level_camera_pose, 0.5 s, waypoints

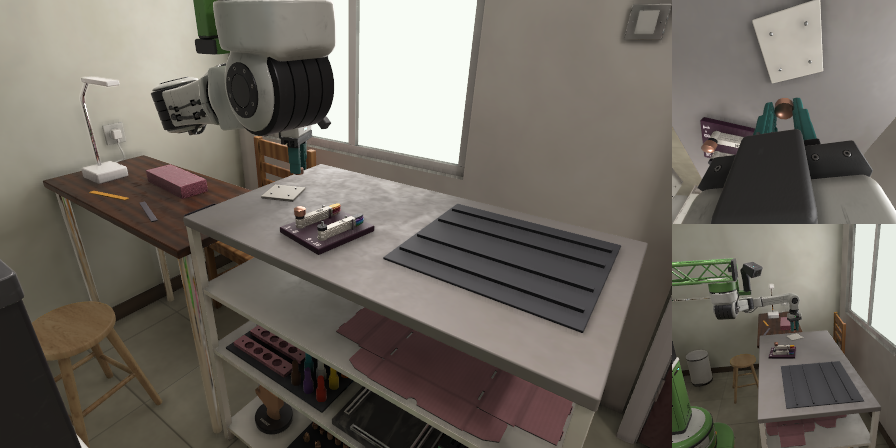R -108 374 1129, -1 100 1, 34 0 94, 26. Base. Camera 1321, -1 44 90, 100 1 0
R473593532499600501534500594026 B500500500

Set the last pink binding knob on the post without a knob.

R487593482500600500498500600021
